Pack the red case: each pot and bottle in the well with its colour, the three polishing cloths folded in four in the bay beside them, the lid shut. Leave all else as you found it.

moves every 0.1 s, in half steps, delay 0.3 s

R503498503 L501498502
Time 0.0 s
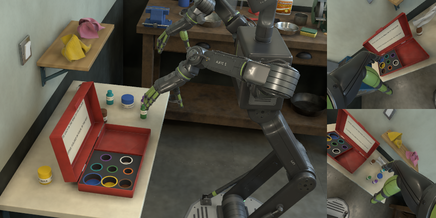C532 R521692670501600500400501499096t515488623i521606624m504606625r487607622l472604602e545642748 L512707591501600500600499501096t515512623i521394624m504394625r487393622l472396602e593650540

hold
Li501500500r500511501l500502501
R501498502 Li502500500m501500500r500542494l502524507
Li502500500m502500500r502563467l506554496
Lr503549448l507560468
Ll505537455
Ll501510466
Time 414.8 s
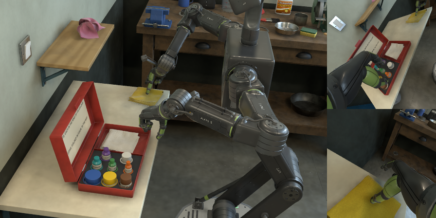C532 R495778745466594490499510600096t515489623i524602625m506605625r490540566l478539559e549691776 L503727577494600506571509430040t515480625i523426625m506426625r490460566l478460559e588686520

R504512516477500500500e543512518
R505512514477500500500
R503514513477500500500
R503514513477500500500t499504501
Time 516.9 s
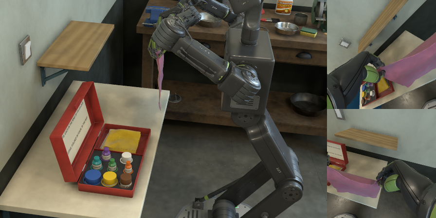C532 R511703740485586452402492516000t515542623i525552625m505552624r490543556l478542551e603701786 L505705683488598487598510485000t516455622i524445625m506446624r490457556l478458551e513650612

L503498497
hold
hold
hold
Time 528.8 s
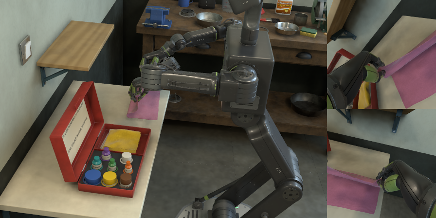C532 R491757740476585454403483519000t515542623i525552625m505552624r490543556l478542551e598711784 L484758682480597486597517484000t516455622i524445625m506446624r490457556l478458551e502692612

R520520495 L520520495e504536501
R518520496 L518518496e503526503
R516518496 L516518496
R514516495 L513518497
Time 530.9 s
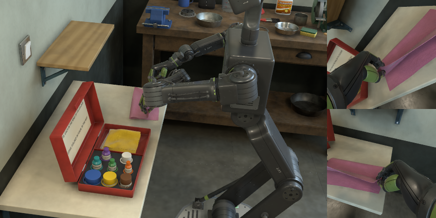C532 R502770738477585453403483517000t515542623i525552625m505552624r490543556l478542551e607715782 L497771680481597485598517488000t516455622i524445625m506446624r490457556l478458551e504710613

R505506495 L509506496e508522500
R505504495 L507504498e507520498
R505502497 L507502498
R505502497 L507502498
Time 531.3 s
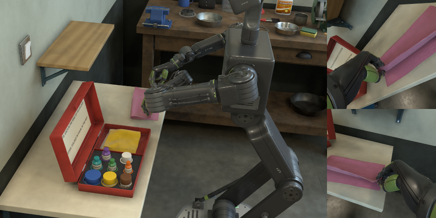C532 R504772738477585453403483517000t515542623i525552625m505552624r490543556l478542551e607715782 L499773679481597484598517490000t516455622i524445625m506446624r490457556l478458551e506715613

R505502497 L507502498
hold
hold
hold
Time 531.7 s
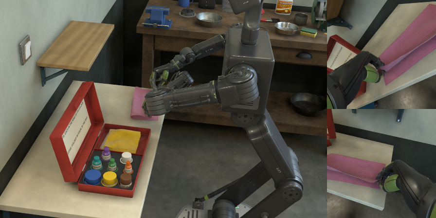C532 R504773738477585453403483517000t515542623i525552625m505553624r490543556l478542551e608715781 L500774679481597484598517490000t516455622i524445625m506446624r490457556l478458551e507718613

Rt502514494i497492496m500493496 Lt501488495i497508497m500506497r500500501
R503498497t501507498i498497498m501497499r500499502l500499501 L503498497t500496499i498504499m500502499r500501502l501501503
Rt500496501i499504500m501504501r500499505l500499504 L505498497t499507502i499498500m500496501r500501505l501502507
R505498497t500492501i500506500m500506501r500498505l501498505 L505498497t499510502i500496500m500494501r500502505l500501505e504512499
R505498497t499489501i500508500m500508500r500499504 L507496498t499514502i500493500m500491501l500501502e506516500
R507496498t500492501l500500502 L507496498t500509501m500495501r500500502l500500502e504510501
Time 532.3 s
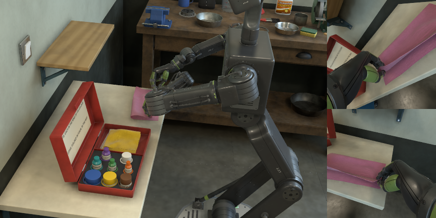C532 R505773738477585453403483517000t515542623i524553625m506553624r490543557l478542552e608716781 L500774679481597484598517490000t516455622i523444625m506446624r490457557l478459552e507718613

R507496498t500495501i500505501m500505501r500500502l500500502 L507496498t500506500i500495500m500495500r500500502e501502502
R507498496r500500502 L509498498t500503500m500497500r500500502
R505498495t500497500i500503500m500504500r500500502l500500502 L509498498t500504500i500496500m500496500r500500502l500500501
R505496497r500500502 L507498498r500500502e504510501
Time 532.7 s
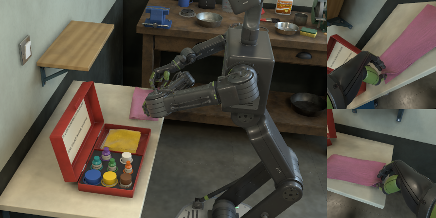C532 R505774738477585453403483517012t515534624i524560625m506560625r490541562l479540556e609715781 L501774679481597484598517490014t515467624i523439625m506438625r490459562l478460557e508720613

R507496498t500496500i500504500m500504500l501500501 L507496496t500505500i500495500m500495500e506514500
R507496496500498500500r500499501 L507496496r500501501l501501501e504508501
R507498496t500495500i500504500m500504500l501499501 L507498498t500505500i500495500m500495500r500501501
R505496497 L507498498
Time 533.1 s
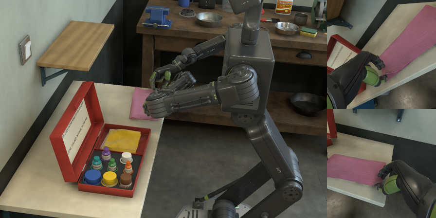C532 R506773738477585453403483517021t515529624i524565625m506565625r490541565l478540559e610715781 L503774679481597484598517490024t515473624i523434625m506434625r490459565l478460559e508721613

R507496498t500495500i500504500m500504500 L509498498t500505500i500495500m500495500
R507498496t500497500 L509496498e506512502
R507496496t500497500i500503500m500503500 L509496496
R507494498502502501500 L508494494
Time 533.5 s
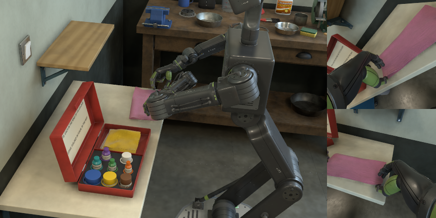C532 R508773738477585453403483516030t515524624i524569625m506570625r490540566l479539560e610714781 L504773679481597484598517490035t515478624i523428625m506428625r490460566l479461560e509722613

R506490500502504501500i500502500 L505488495
R506486500502504501500 L504484493
R506482500502504501500t500499500m500501500 L504480493
R508480502502506499500i500501500 L506478491
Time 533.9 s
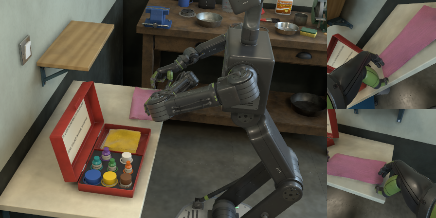C532 R509773737477585453403483517037t515521624i524573625m506573625r490540566l479539560e612715780 L506773679481597484598517490042t515481624i523425625m506424625r490460566l479461560e510724613

R508478502502508499500t500498500i500501500m500502500 L506476491e493484502
R508476502502508499500i500501500m500501500 L505474491e486466505
R505478503502508501500t500496500i500503500m500503500 L505474491e486464505
R501478502502510499500 L505472489502502501500e488470497
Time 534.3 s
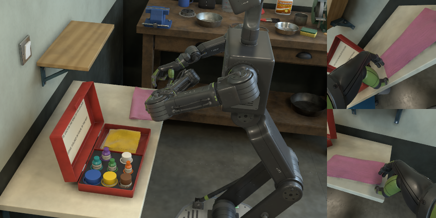C532 R510770738476586455403483519039t515520624i524574626m506574625r490540566l479539560e616716779 L506770678481597484598517490042t515481624i523425625m506424625r490460566l479461560e509723612

R499480502501516498500t500496500i500504500m500504500 L505470489502506499500m500501500e490476491
R495480503501520498500 L501468488502510499500
R493484502501522496500t501496500i500504500m500504500 L501466488502514499500
R489484501502524494500 L499464487503516497500
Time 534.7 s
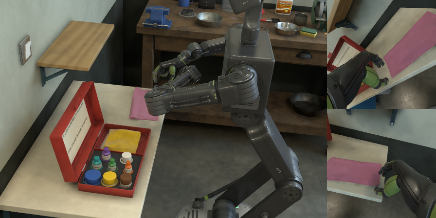C532 R511766739473587458405483526045t514517624i524577626m506577625r490540566l479539560e619719776 L507764676481597485598517489042t515481624i523425625m506424625r490460566l479461560e506716612

R487486503500528494500t500495500i500505500m500504500 L499462487503518497500t500497500i500501500m500501500
R484484504500528494500m500503500 L499462487505518497500t501493499i500503500m500503499r500500498l500499498
R487484503502528494500t500495500i500505500m500505500 L500462485505520497500t500500501i500501500m500500501r499500500l500499500
R487484503501526496500t500497500 L500462485505520497500t500502500m500499500r500500501
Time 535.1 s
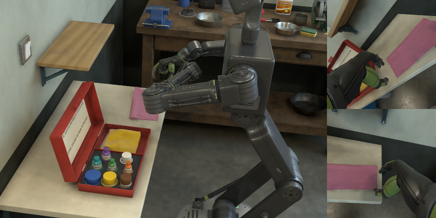C532 R509762740470588463410486541054t515513624i524581626m506581625r490540566l479539560e618728772 L507757674482598489597516480042t515481624i523425625m506425625r490460566l479461560e504712606

R487486503501526496500m500502500 L499464487503516497500r500500501l500500501
R489486501501522496500 L501470490503514497500
R492488500501518496500 L500476492502512499500t500501500e498480477
R496492501499512498500 L502482492502508499500e498480483
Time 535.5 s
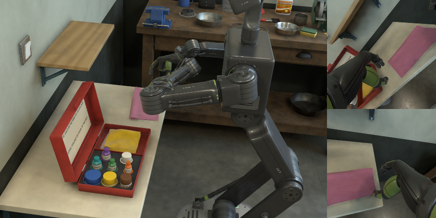C532 R506760742466589470420489559064t515507624i524587626m506586625r490540566l479539560e612735770 L507749672482598494593515467039t515479625i523426625m506426625r490460566l479460560e502707598

R498494499500506500500 L502488494e499490489
R501496498500502500500 L501494496500502500500
L502498499
hold
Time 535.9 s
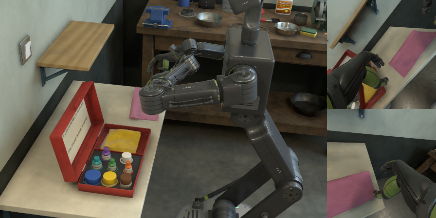C532 R503758743465590475428491569065t515507624i524587626m506587625r490540566l479539560e605738770 L507745670484599497591514460040t515481624i523426625m506426625r490460566l479461560e502703592

hold
R501500498501504498500t500498500i500502500m500502500 L498496493502502501500
R501500498501506498500t500496500i500504500m500504500 L492492485502504499500
R499502498499512498500 L486486475501506498500
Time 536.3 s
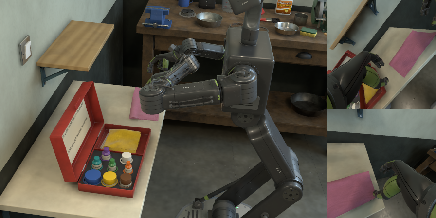C532 R503757743465590475429492570065t515507624i524587626m506587625r490540566l479539560e604739769 L507744670484599497590514458041t515481624i523426625m506425625r490460566l479461560e502702592

R497504497499516498500t500495500i500504500m500504500 L480480466501508498500
R495504497499520498500t500497500e470502504 L474476458503510497500
R493504496499522498500t500496500i500503500m500504500e458452540 L469474452503512497500
R492506498499524498500e447426556 L468472450503514497500
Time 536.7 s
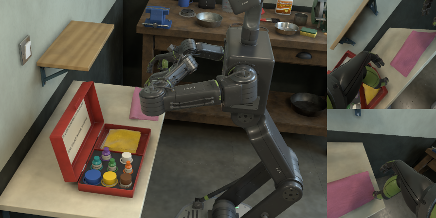C532 R503758743465591476432493573071t515504624i524590626m506590625r490540566l479539560e602740769 L505743668485599498589513456041t515481624i523426625m506425625r490460566l479461560e502701587

R493506502497526495500t500496500i500504500m500504500e445440541 L470472448501514496500
R493508502497526495500e450472517 L473476445501514496500
R494506500497526497500t500497500i500504500m500504500e453490504 L479478440503512497500
R495506497497526497500e456504494 L486480436503512497500
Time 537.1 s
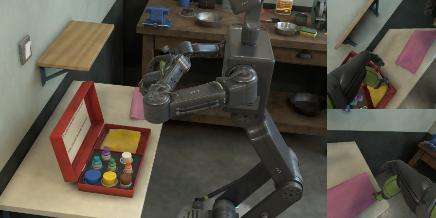C532 R501760743463591481445495583080t515499624i524594626m507594625r490540566l479539560e594733775 L498738658487599501585512449041t515481624i523426625m506425625r490460566l479461560e506698570

R495506497497526495500t500497500i499503500m500503500e458512489 L491482433501512498500
R494506498497524495500m500502500e459514485 L494484430501512498500
R492508498497524495500t500496500i500503500m500504500e461518483 L497488429501512498500
R492506498497524495500e462518481 L496488431501510498500
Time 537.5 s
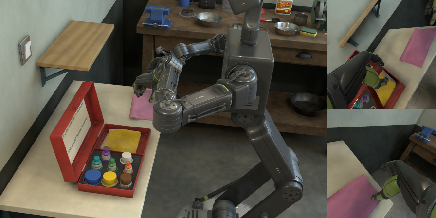C532 R499762744463592486460498592088t515496624i524599626m507598626r490540566l479539560e584730776 L494734648490599503581510442041t515481624i523426625m506425625r490460566l479461560e515695553

R494506498499526496500i500502500e461512483 L496488431501510498500
R494508500499524496500e464504488 L501488428501510498500
R494510500499522498500e467500491 L505490427501508498500
R494512498499516498500e475500493 L512490425
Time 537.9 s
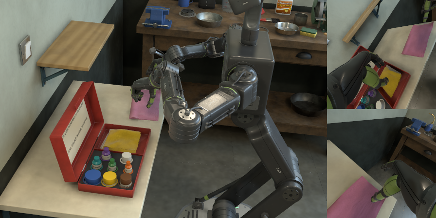C532 R497764744464593491480502598096t515491624i524603625m507603626r490540566l479539560e576733773 L492731632492600505575509434041t515481624i523426625m506425625r490460566l479461560e529693538

R496514499499512498500t500499500m500501500e483500493 L517492422500502500500
R498516499e490498497 L521494421
R498518499e496496501 L523496421
R498520499e498496501 L523494423
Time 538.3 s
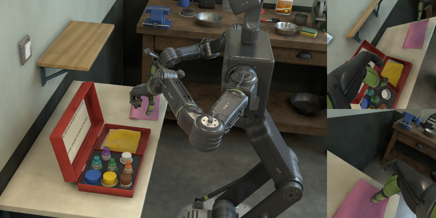C532 R496767744466594496496503600096t515491624i523602626m507603626r490540566l479539560e569733771 L493729616494600506571509430041t515481624i523426625m506425625r490460566l479461560e546691527

R498520499500502500500i500503499e498496501 L523492421
R498520499e496496501 L523494421
R498518499e497496503 L523496423
R498516499e497496503 L521496431
